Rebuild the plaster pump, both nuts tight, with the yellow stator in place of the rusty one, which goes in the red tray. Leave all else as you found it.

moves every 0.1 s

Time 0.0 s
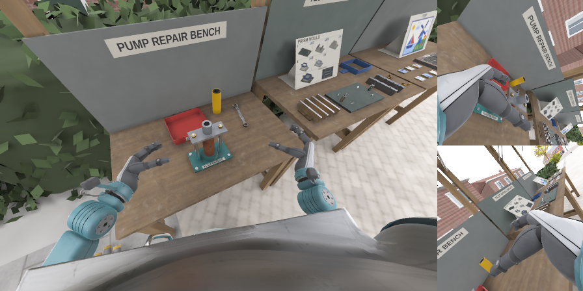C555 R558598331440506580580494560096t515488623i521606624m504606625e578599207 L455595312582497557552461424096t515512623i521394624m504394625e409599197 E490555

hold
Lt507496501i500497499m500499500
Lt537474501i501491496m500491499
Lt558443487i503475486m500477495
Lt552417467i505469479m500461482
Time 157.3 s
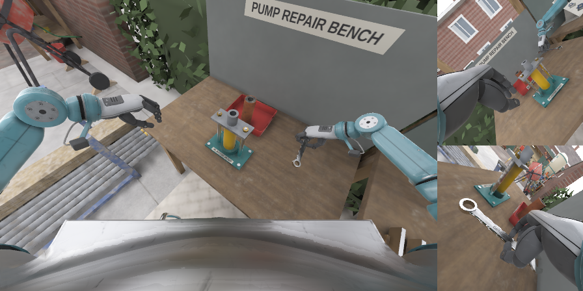C558 R593633335495600505413493550006t517531607i518561608m506544567e621574254 L450585326531593522424538447013t515468625i521439625m504439625e377572249 E500558

R464473498499481499500
R464472499499481499500
R464472498499481498500
R464472498499481498500
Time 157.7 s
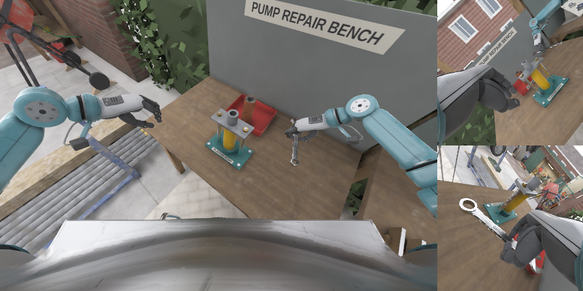C558 R578622334497600503403496524006t517531607i518561608m506544567e619572262 L450585326531593522424538447013t515468625i521439625m504439625e377572249 E500558

R464473498499481499500
R464473498500481499500
R465473498500481499500
R465472498499481498500
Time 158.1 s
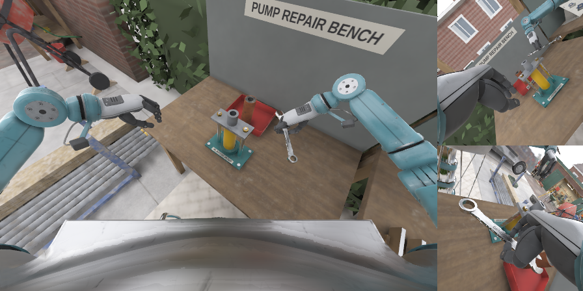C558 R563610334498600502400498496006t517531607i518561608m506544567e613572272 L450585326531593522424538447013t515468625i521439625m504439625e377572249 E500558

R464473498499481498500
R464473499499482499500
R464473498499482499500
R464472498500481498500
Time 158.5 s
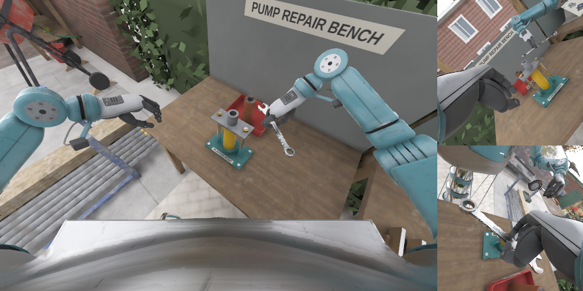C558 R548599333500600501405501469006t517531607i518561608m506544567e603569285 L450585326531593522424538447013t515468625i521439625m504439625e377572249 E500558

R465473498500481498500e472485528
R470477498499484499500e475485524
R477482498499488499500e482485518
R487490499
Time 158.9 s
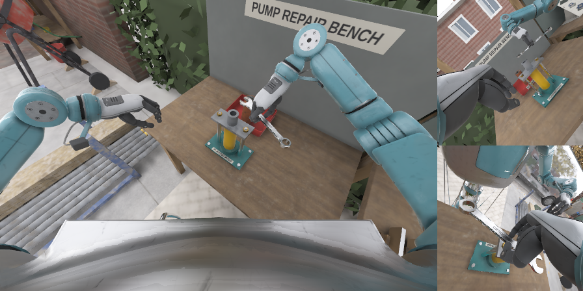C558 R535589332503600501415503447006t517531607i518561608m506544567e593563295 L450585326531593522424538447013t515468625i521439625m504439625e377572249 E500558

R496496500500498500500
hold
hold
B500501499
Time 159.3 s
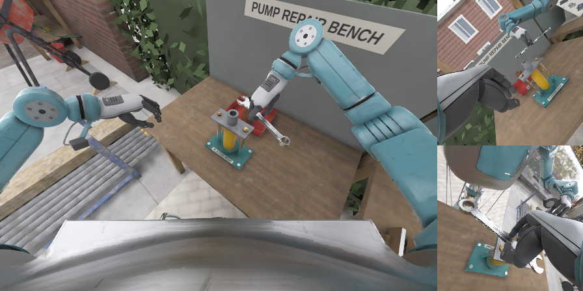C558 R534589332503600501416503446006t517531607i518561608m506544567e592562296 L450585326531593522424538447013t515468625i521439625m504439625e377572249 E500558

B500505493
B499513483
B498523471
B498533459
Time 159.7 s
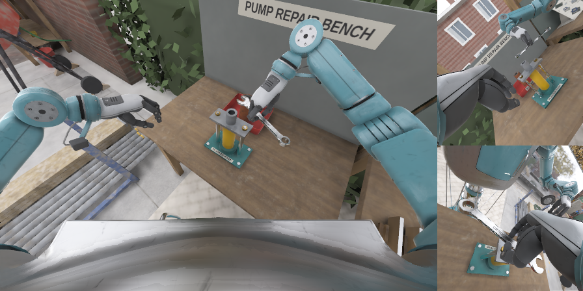C558 R534589332503600501416503446006t517531607i518561608m506544567e592562297 L450585326531593522424538447013t515468625i521439625m504439625e378572247 E500558

B498541448
B498547439
B498552433
B498556428
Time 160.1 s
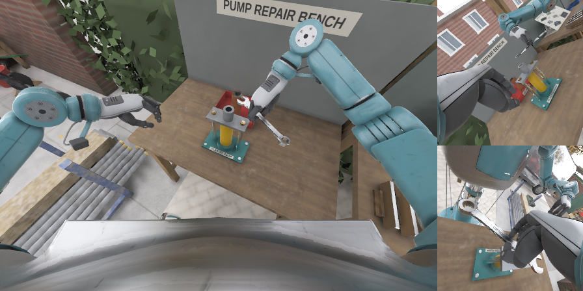C558 R534589332503600501416503446006t517531607i518561608m506544567e593562299 L450585326531593522424538447013t515468625i521439625m504439625e379572246 E500558

B498559425
B498559425
B499558426
B499555429
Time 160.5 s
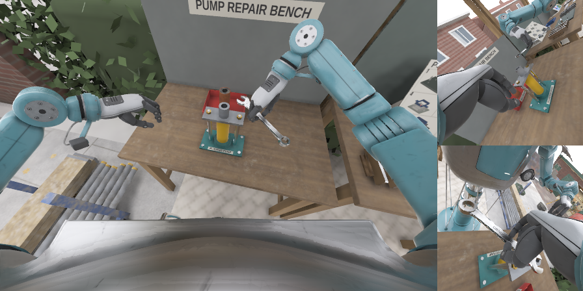C558 R534589332503600501416503446006t517531607i518561608m506544567e593562299 L450585326531593522424538447013t515468625i521439625m504439625e379572246 E500558

B498550435
B498544442
B498538451
B498530461
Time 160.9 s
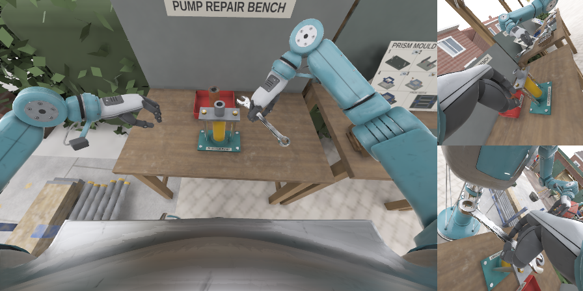C558 R534589332503600501416503446006t517531607i518561608m506544567e593562297 L450585326531593522424538447013t515468625i521439625m504439625e379572247 E500558

B499521473
B499511485
hold
hold
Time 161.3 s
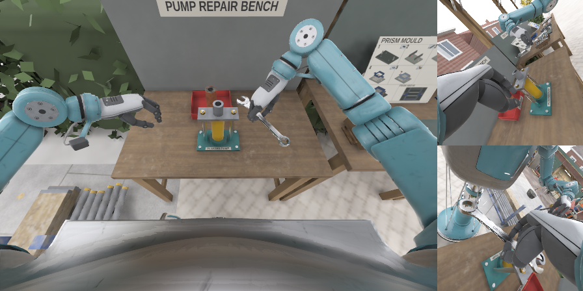C558 R534589332503600501416503446006t517531607i518561608m506544567e592562296 L450585326531593522424538447013t515468625i521439625m504439625e377572249 E500558

hold
hold
hold
hold
hold
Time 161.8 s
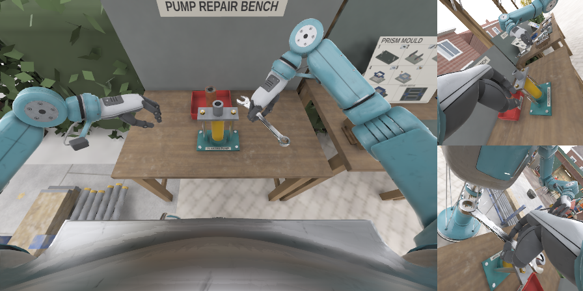C558 R534589332503600501416503446006t517531607i518561608m506544567e592562296 L450585326531593522424538447013t515468625i521439625m504439625e377572249 E500558

R500503500 L512498495499500501500
R500507500 L526497490498500502500
R501509500 L540495485498501504500
R501509500 L548493482497501505500
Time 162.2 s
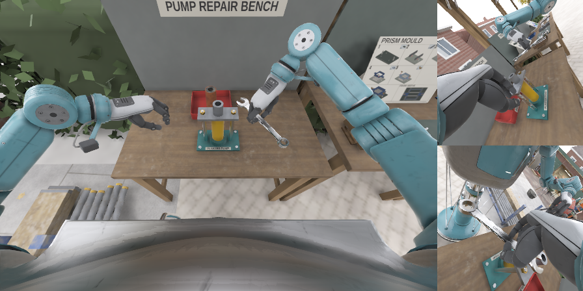C558 R534591332503600501416503446006t517531607i518561608m506544567e592563295 L460584322528594519423534446013t515468625i521439625m504439625e380575254 E500558

R500509500 L551492480497501505500
R500508501 L551493480497501504500
R500508501 L551493480497501504500
R500508500 L551493481497501504500e551512543
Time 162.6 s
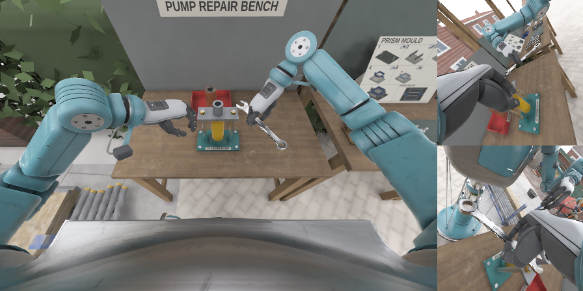C558 R534595332503600501416503446006t517531607i518561608m506544567e592565294 L481581313522597515420526446013t515468625i521439625m504439625e395580271 E500558

R500509500 L552495483497501505500e557509541
R500508500 L554498486496501505500
R500506500 L555501491496501505500
R500505500 L555505496497501504500
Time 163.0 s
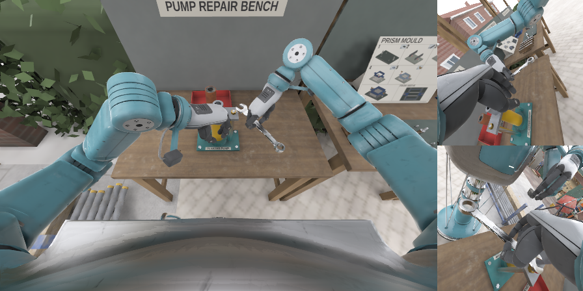C558 R534598332503600501416503446006t517531607i518561608m506544567e592566294 L503580307514599510418517446013t515468625i521439625m504439625e420582287 E500558

R500504500 L554507500497501504500e549489521
R500503500 L554509504497501504500e544483520
R500503500 L554510506497501504500e545484515
R500504500 L554511506497501504500e547487509
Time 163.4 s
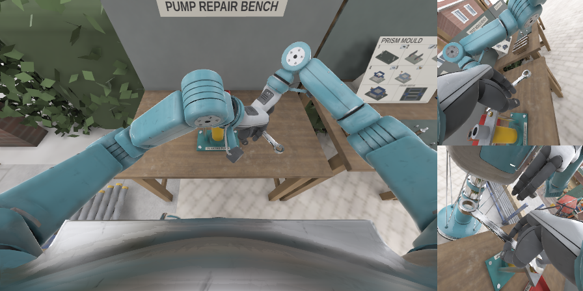C558 R534600332503600501416503446006t517531607i518561608m506544567e592567293 L526584308507600505416509446013t515468625i521439625m504439625e440577295 E500558

R500504500 L554510505497501504500e543478510
R500503500 L553510505497501504500e538468513
R500503500 L545509505498501503500e531465512
R500504500 L535507505498501501500e523471508
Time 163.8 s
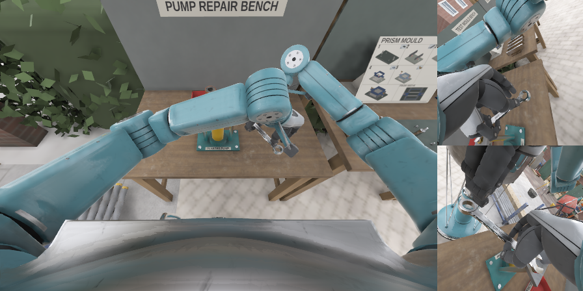C558 R534602332503600501416503446006t517531607i518561608m506544567e591567293 L547588310500600501415501447013t515468625i521439625m504439625e457565300 E500558

L519503503e512483504
L506501501499500499500
L500500501
hold
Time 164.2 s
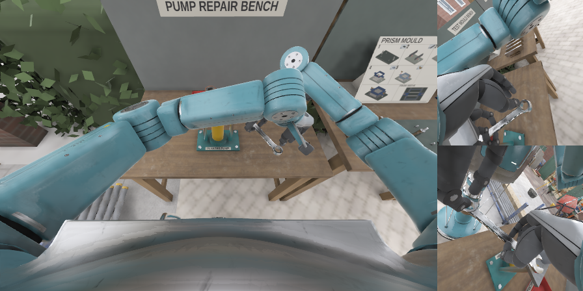C558 R534602332503600501416503446006t517531607i518561608m506544567e592568293 L552589310500600500415500448013t515468625i521439625m504439625e461560301 E500558

L500501500
R500499501499501498500 L500505500
R500498502498502496500 L499511500e496500501
L499514500e495498502
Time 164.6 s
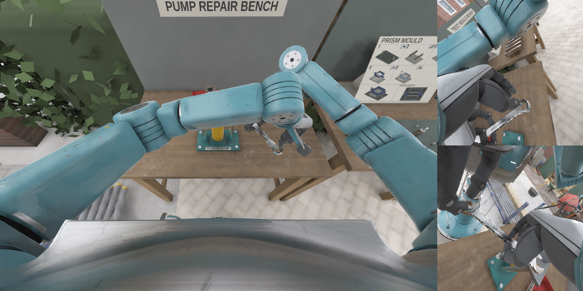C558 R534602333505600499415504447006t517531607i518561608m506544567e591567294 L552591310500600500415500448013t515468625i521439625m504439625e460561301 E500558

L500514500e496498502
L500511500e497498502
L500509500e498497502
L500507500e498496502
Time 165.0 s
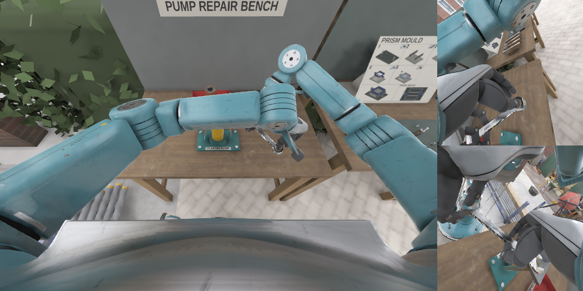C558 R534602333506600499415505447006t517531607i518561608m506544567e590567294 L552596310500600500415500448013t515468625i521439625m504439625e459559302 E500558

R500499500 L500508500e499496502
L501508501e499496501
L502509502e500497501
Le501498500
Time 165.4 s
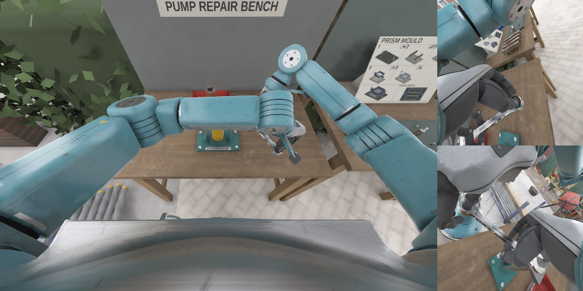C558 R534602333506600499415505447006t517531607i518561608m506544567e590567294 L552600311500600500415500448013t515468625i521439625m504439625e458558302 E500558

hold
hold
L500501499
Lt500496500i500503500m500503500
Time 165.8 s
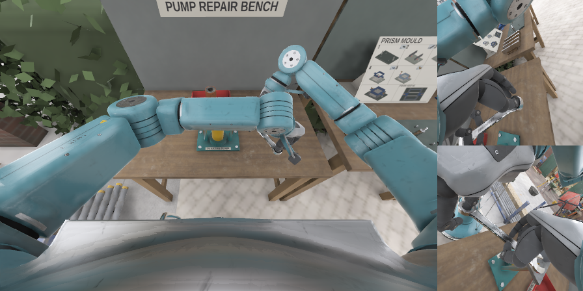C558 R534602333506600499415505447006t517531607i518561608m506544567e590567294 L553600311500600500415500448013t515468625i521439625m504439625e459558302 E500558

L499500499t500494500i500505500m500505500e499496502
L498499499i500505500m500505500e498493503
L497499498t501500500i500506500m500505500e497491504
Li500506500m500505500e498493503
